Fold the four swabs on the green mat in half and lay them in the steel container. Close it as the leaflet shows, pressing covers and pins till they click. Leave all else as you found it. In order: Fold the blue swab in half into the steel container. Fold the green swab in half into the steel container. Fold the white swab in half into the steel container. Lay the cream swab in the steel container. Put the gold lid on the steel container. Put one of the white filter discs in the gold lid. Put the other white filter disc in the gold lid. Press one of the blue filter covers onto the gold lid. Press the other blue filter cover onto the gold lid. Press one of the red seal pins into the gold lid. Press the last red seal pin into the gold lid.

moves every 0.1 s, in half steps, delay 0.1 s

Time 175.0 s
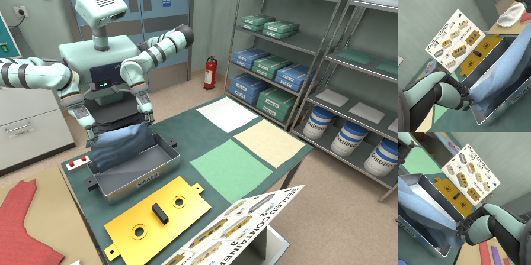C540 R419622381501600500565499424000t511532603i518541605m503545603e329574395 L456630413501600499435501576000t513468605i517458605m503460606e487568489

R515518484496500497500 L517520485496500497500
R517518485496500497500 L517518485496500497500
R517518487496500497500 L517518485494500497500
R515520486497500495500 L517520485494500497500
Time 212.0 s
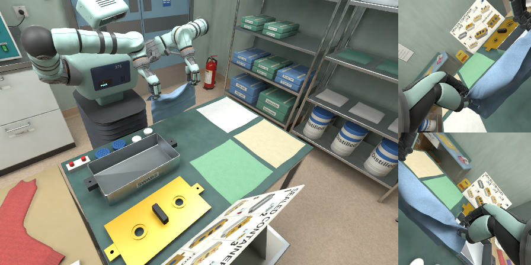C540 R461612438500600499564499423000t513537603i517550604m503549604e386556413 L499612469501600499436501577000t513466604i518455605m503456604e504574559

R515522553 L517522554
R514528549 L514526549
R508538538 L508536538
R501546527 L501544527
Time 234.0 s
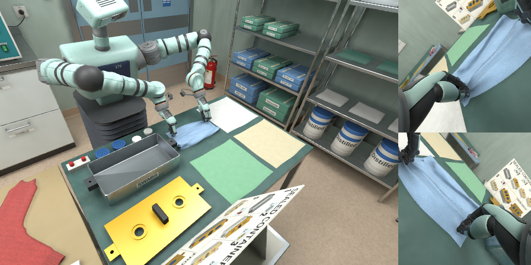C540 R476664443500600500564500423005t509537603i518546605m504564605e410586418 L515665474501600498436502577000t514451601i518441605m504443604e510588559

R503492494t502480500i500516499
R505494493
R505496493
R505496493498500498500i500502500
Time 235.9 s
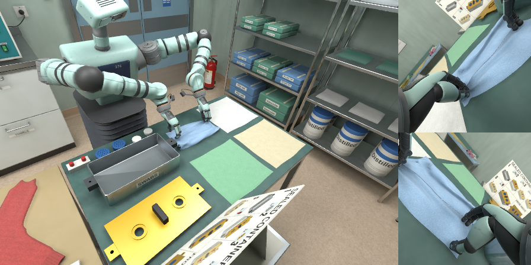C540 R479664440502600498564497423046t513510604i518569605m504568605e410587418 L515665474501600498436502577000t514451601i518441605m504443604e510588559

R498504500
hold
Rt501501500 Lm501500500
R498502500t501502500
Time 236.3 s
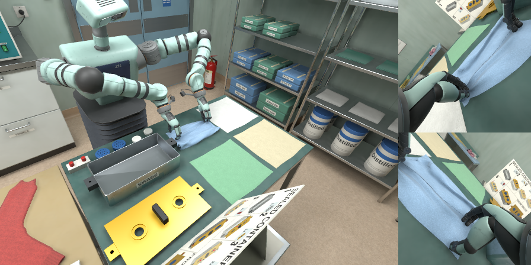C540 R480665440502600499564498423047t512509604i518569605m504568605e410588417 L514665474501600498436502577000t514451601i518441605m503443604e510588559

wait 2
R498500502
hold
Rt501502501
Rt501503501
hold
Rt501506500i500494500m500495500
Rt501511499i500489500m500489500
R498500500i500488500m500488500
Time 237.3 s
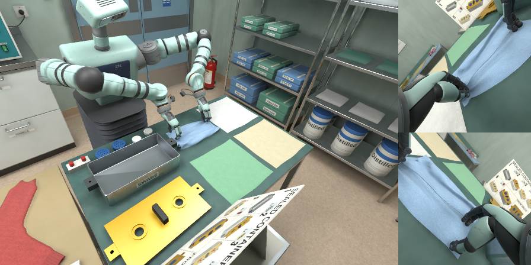C540 R480664440502600499564498423046t512510605i518568605m504568605e410587418 L515665474501600498436502577000t514451601i518441605m504442604e510588559

Rt501500500i500488500m500489500
Rt501509499i500495499m500498500
Rt502528492i499485495m500493497
Rt505543482i499477489m500489495
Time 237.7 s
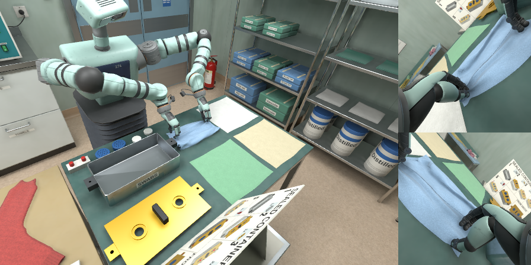C540 R480664440502600499564498423029t513514605i518555605m504555605e410587418 L515665474501600498436502577000t514451601i518441605m504442604e510588559

R498500500t505542478i499476488m500486494
Rt504527484i500481491m500488496
R498498502t505527484i501480490
R498500502t504525486i500480491
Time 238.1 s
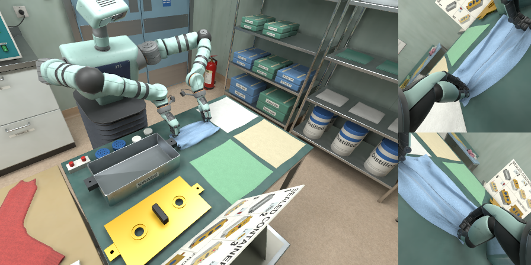C540 R480665440502600498564498423000t513535600i516546602m504544600e410588418 L515665474501600498436502577000t514451601i518441605m504442604e510588559

Rt504522489i500481492m501495499
R496500499t503516493i499485494m501496500
Rt502510497i499489497m500497501
Rt501505499i498493498m500499501
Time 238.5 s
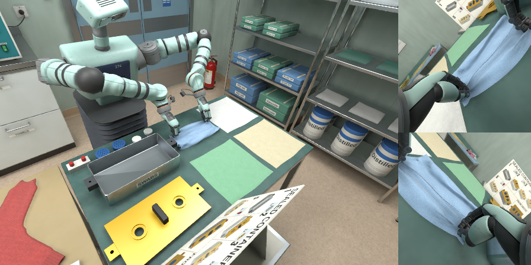C540 R480665440502600498564497423000t513536601i519545604m504544602e411588418 L515665474501600498436502577000t514451601i518441605m504442604e510588559

Rt500501501i496497500m500499501
R498502500t501500501
Rt501499501i500498499m500499500
Rt501498501i500498500
Rt501498501i500499500
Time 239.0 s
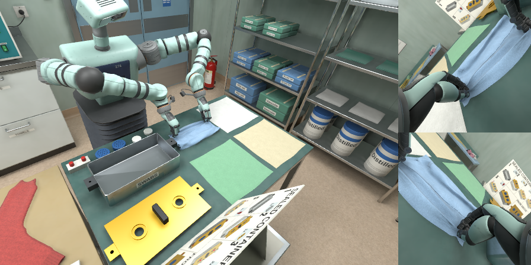C540 R480665440502600498564497423000t512534603i518544604m504544604e411588418 L514665474501600498436502577000t514451601i518441605m504442604e510588559

Rm500500501
Rt502502500i499497499m500499500
Rt502507498i499494498m500497499
Rt503512495i499491496m500496498
hold
Ri499491496
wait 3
R496500499 L498496500
R496498499 L500494500
R496492499 L500490500
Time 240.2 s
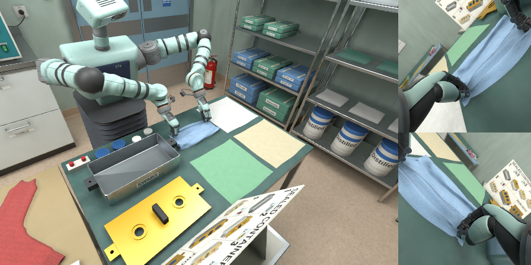C540 R480665440502600498564497423000t512534603i517543605m503543604e411588418 L515665474501600498436502577000t514451601i518441605m504442604e510588559

R496488499 L498484500
R498482500500502502500 L498480498
R498478498 L498480498502500498500
R498476498 L500476498
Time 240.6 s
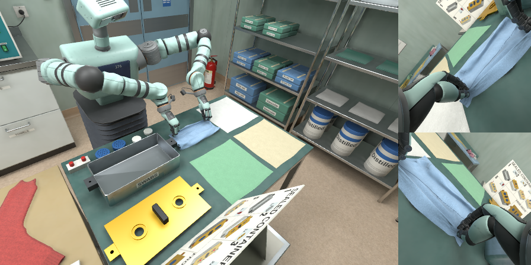C540 R480663440501600498564498423000t512534603i517543605m503543604e410586418 L515662473501600498436502577000t514451601i518441605m504442604e509587560

R498476498502500500500 L500474498
R498476498 L500476498
R498478500 L500478498
R498482500 L500482498
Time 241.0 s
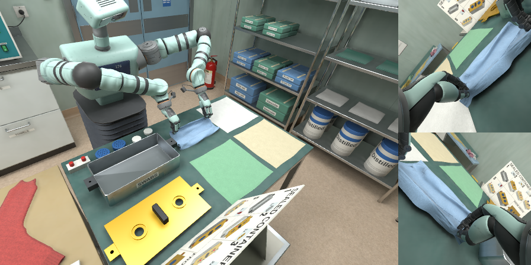C540 R480658439501600499564499423000t512534603i517543605m503543604e409583418 L516658473501600499436501577000t514451601i518441605m504442604e508586560

R498484498 L500484500502500500500
R498488498 L498486500
R498490500 L498490500
hold
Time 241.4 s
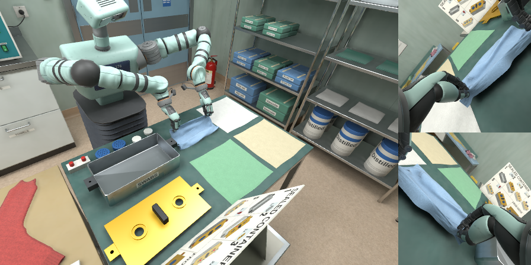C540 R480655439501600499564499423000t512534603i517543605m503543604e409581418 L516655473501600500436501577000t514451601i518441605m504442604e508585561

hold
hold
hold
R496488499 L498486500
R496476497 L498476500
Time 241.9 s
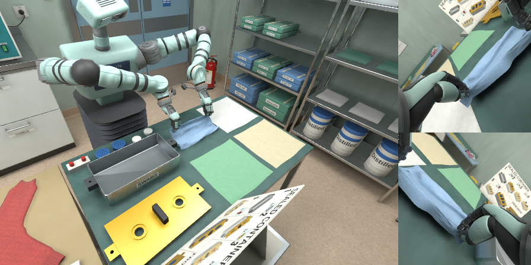C540 R480655439501600499564499423000t512534603i517543605m503543604e409581418 L516654473501600500436500577000t514451601i518441605m504442604e508585561

R498464498 L496464499
R498454498 L496454497
R498444498 L498444498
R501436496 L500434498
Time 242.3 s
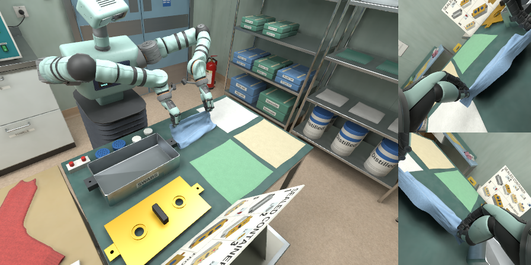C540 R481646439501600499564499423000t512534603i517543605m503543604e407577418 L516646472501600500436501577000t514451601i518441605m504442604e507583562

R499432496 L498432498
R497430495 L495432495
R495430495 L493432495
R493432495 L493432495
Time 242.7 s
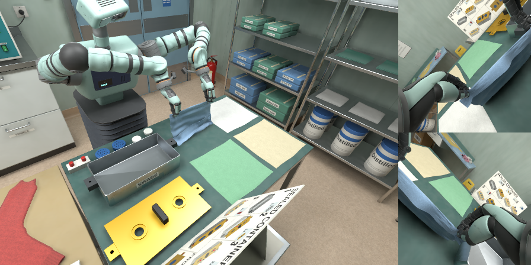C540 R481632437501600499564499423000t512534603i517543605m503543604e403569419 L516632471501600500436501577000t514451601i518441605m504442604e505580564

R489432494 L489432494
R487432494500500502500e482478499 L487432494
R485432491e480478499 L485432493
R483434491500500500500 L483434491
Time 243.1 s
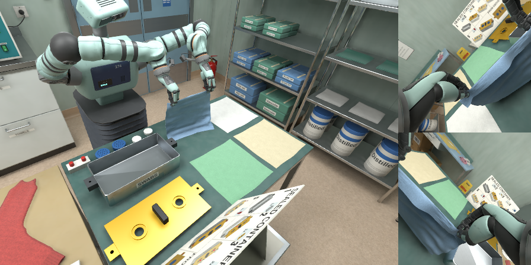C540 R479617436500600499564499423000t512534603i517543605m503543604e399562419 L514617470501600500436501577000t514451601i518441605m504442604e505577563

R481436491 L482436489e497476481
R480440486 L478440488
R475448481 L473446483
R468456476 L468454476
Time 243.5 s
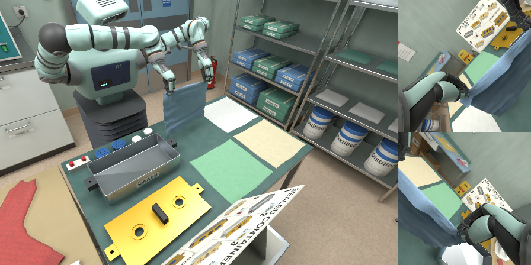C540 R475604433500600499564499423000t512534603i517543605m503543604e393556419 L510604467501600500436501577000t514451601i518441605m504442604e504572560

R462464471 L465464469
R459472465 L459472465
R454478460 L454480460500498500500
R451484457 L450486459
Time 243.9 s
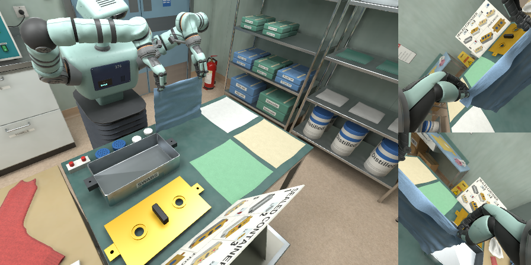C540 R468597426500600499564499423000t512534603i517543605m503543604e384552416 L502597460501600500436500577000t514451601i518441605m504442604e504567551

R449486455 L449488457
R449488455500498500500 L449488457
R449488457 L449488457
R449488457 L449488455
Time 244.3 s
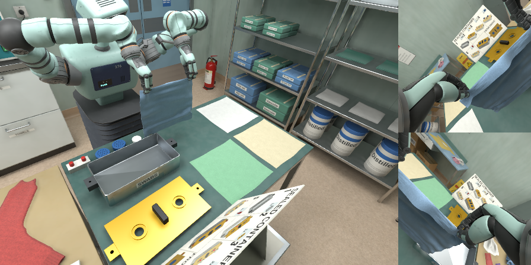C540 R457594416501600499565499424000t512534603i517543605m503543604e372552409 L492595450501600501435500576000t514451601i518441605m504442604e502562539

R451488455500500502500 L451488457
R451488455 L451490457498498500500
R451490455 L451492455
R451492455 L451494455
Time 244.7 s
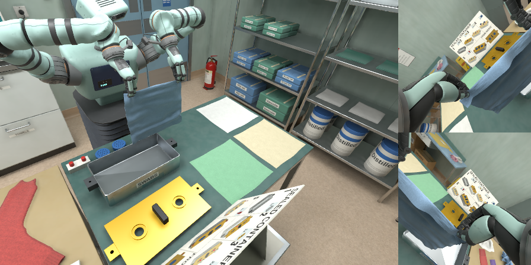C540 R446592406500600499565499424000t512534603i517543605m503543604e360553404 L481593440501600500435501576000t514451601i518441605m504442604e498556527

R451496455 L451496455
R451496455 L451496455e469484446
R451498455 L451498455
R453498455 L453500455
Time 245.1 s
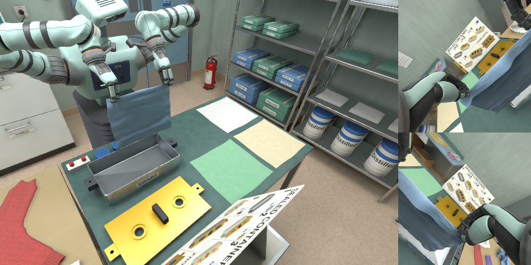C540 R435592395500600499565499424000t512534603i517543605m503543604e348556401 L470593429501600500435501576000t514451601i518441605m504442604e491552515

R453498453 L453500455
R455500456 L455500458
R460500463 L460500463
R467498470 L467500470
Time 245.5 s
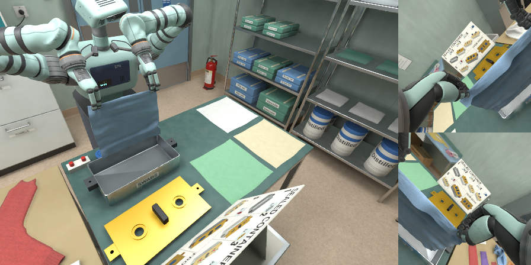C540 R425593385500600499565500424000t512534603i517543605m503543604e337560400 L460593419501600500435501576000t514451601i518441605m504442604e483551503

R476496477 L477498480
R484496487 L484498487
R493496495 L493498495
hold
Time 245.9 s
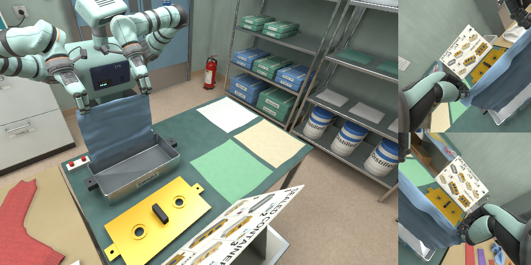C540 R420593380500600499565500424000t512534603i517543605m503543604e331563400 L455594414501600500435501576000t514451601i518441605m504442604e478551497

hold
hold
hold
R499498504
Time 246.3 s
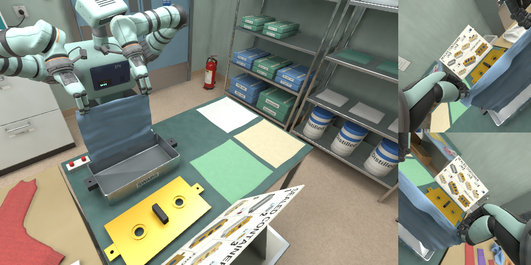C540 R420593380500600499565500424000t512534603i517543605m503543604e331563400 L455594414501600500435501576000t514451601i518441605m504442604e478551496

hold
hold
hold
hold
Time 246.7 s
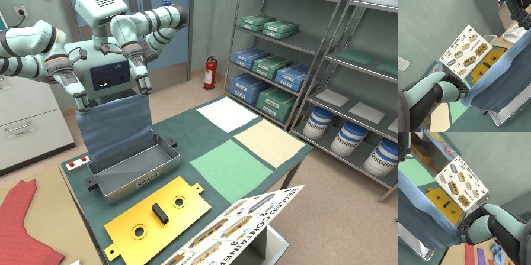C540 R420593380500600499565500424000t512534603i517543605m503543604e331563400 L455594414501600500435501576000t514451601i518441605m504442604e478551496

hold
R503496507 L503498507
L503498509
hold
hold
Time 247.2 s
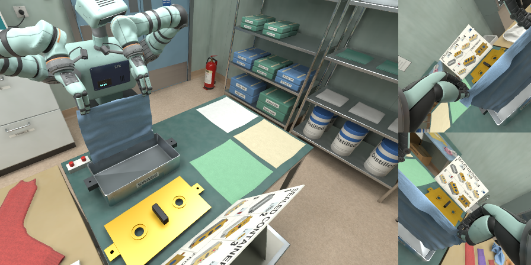C540 R420593380500600499565500424000t512534603i517543605m503543604e331563400 L455594414501600500435501576000t514451601i518441605m504442604e479551497

hold
hold
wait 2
R501502504 L501502504
R501508504 L501508504
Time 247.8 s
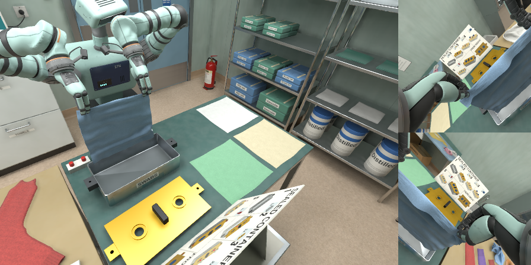C540 R420593380500600499565500424000t512534603i517543605m503543604e331563400 L455594414501600500435501576000t514451601i518441605m504442604e478551497

R501516504 L501516504
R501522506 L501522504
R501528506 L503528507
R501534504 L503532507
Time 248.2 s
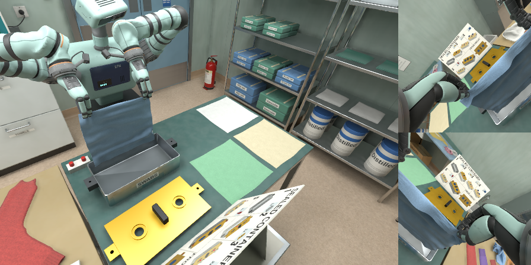C540 R421597380500600499565500424000t512534603i517543605m503543604e331564399 L455598414501600500435501576000t514451601i518441605m504442604e480552497

R501536504 L503536507
R501536506 L503536507
R503536505 L503534505
R506534501 L506534501
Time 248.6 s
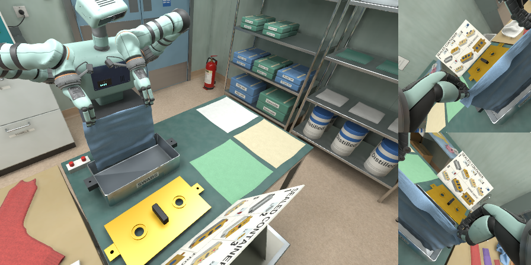C540 R421606381500600499565500424000t512534603i517543605m503543604e331566398 L456606415501600500435501576000t514451601i518441605m504442604e482555496

R509530495 L509532495
R512528488 L514530490
R517526485 L519526485
R517526483 L519526483
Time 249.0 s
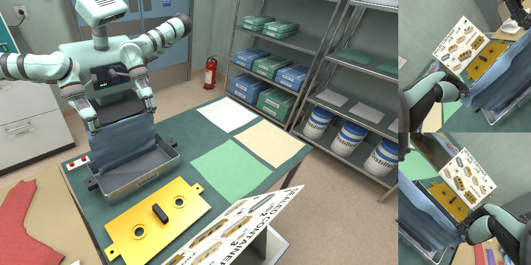C540 R423613379500600499565500424000t512534603i517543605m503543604e333569396 L458614413501600500435501576000t514451601i518441605m504442604e484558494

R518526481 L519524483
R518526481 L517524483
R518524481 L517524483500500500500
R517524483 L519526483
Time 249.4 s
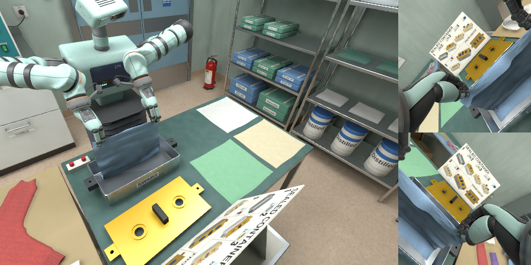C540 R427620374500600499565500424000t512534603i517543605m503543604e337571394 L462620409501600500435501576000t514451601i518441605m504442604e485564490

R517526483 L519526483
R517524483 L519526483
R518524481 L519526483
R518524481 L520524481
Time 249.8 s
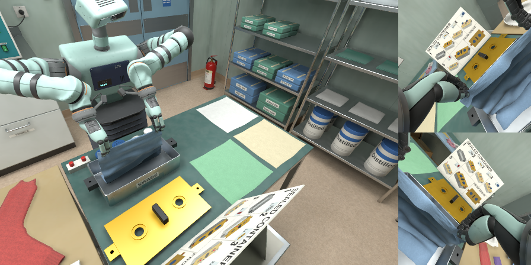C540 R431626370500600499565500424000t512534603i517543605m503543604e341574392 L466627404501600501435500576000t514451601i518441605m504442604e486569487

R517526483 L519526483
R517526483 L517526485
R515524486 L515526486
R510524490 L512524490
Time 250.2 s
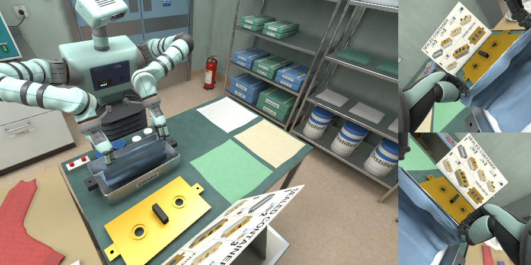C540 R435633365500600500565500424000t512534603i517543605m503543604e346577390 L470633399501600501435500576000t514451601i518441605m504442604e486575484

R500522502 L502522502
R490522512 L491522515
R484520522 L484522522
R479520525e490502500 L481522525
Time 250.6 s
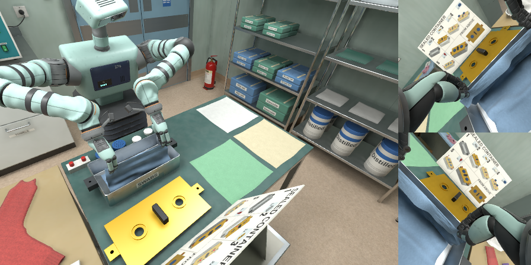C540 R436639364500600499565500424000t512534603i517543605m503543604e347580389 L471640399501600500435500576000t514451601i518441605m504442604e487578483

R479524525 L481524527
R482524523 L483524526
R482524523 L484524524
R482524523 L482524523
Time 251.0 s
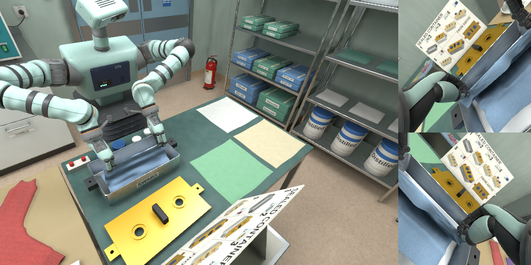C540 R431645369500600499565499424000t512534603i517543605m503543604e344581389 L467646404501600500435501576000t514451601i518441605m504442604e488579484

R484522520 L484522522
R487518516 L489518518
R490514512 L492514513
R492508509 L494508509
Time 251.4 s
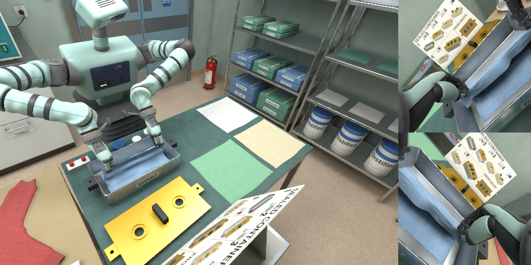C540 R428650373500600499565499424000t512534603i517543605m503543604e342583389 L463651408501600500435501576000t514451601i518441605m504442604e488580483

R497502508 L499502508
hold
hold
hold
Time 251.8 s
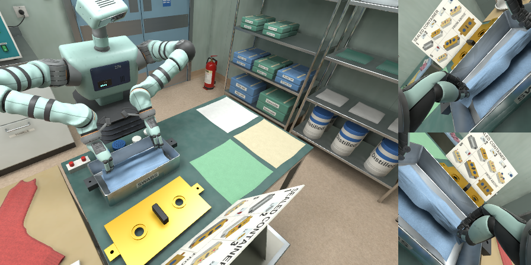C540 R427652374500600499565499424000t512534603i517543605m503543604e341583388 L462653409501600500435501576000t514451601i518441605m504442604e488580483

R497502504504498503500 L497502504503500505500
R495508505507498505500 L497506508507500507500
R494512509512500510500 L496510510510500510500
R494516511516500513500 L494514509514500513500
